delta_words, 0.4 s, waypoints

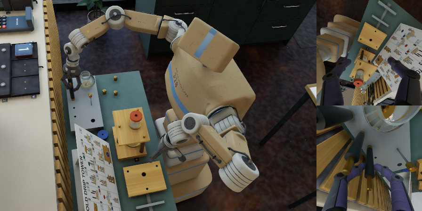R -293 1332 950, -10 94 -33, 96 0 -27, 19, tips 0 -17 147, 0 18 147. L 156 1119 512, -12 98 13, -72 0 -69, 90, tips 0 54 146, 0 -53 147. Base. Camera 1436, 11 83 55, 99 -13 0

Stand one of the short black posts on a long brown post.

R right 1 up 3 close 19t500525488i500466482 L right 0 open 1t500500500i500500500 B500500500
